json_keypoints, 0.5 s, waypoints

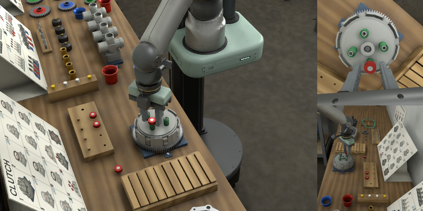R 396 -337 107, 0 0 -100, 76 65 0, 35. Base. Camera 1284 -608 1024, -69 23 -68, 36 93 -5
{"arm": {"points": [395.7, -336.9, 227.2, 374.6, -354.8, 107.3, 416.4, -319.2, 107.2]}, "base": [0.0, 0.0, 0.000]}

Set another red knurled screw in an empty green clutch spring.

{"arm": {"points": [414.1, -375.1, 248.0, 414.8, -402.7, 128.0, 413.5, -347.9, 128.0]}, "base": [0.2, 0.0, 0.000]}
